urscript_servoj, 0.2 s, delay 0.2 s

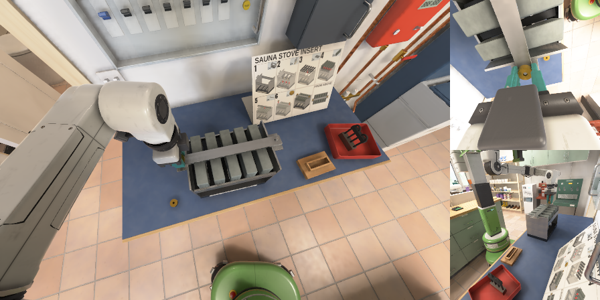R joints -96 85 99 97 -83 -82 78, 654 335 237, 0 1 -100, -99 -17 0, 27. Torso joints 531. Camera 502 197 649, 41 1 -91, 3 -100 0
servoj([-1.6698, 1.4812, 1.7274, 1.6872, -1.4559, -1.4280, 1.3668])
rq_move(182)
set_torso([0.531])

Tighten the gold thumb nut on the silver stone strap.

servoj([-1.6612, 1.5134, 1.7577, 1.6852, -1.4834, -1.3971, 2.3081])
rq_move(203)
set_torso([0.530])
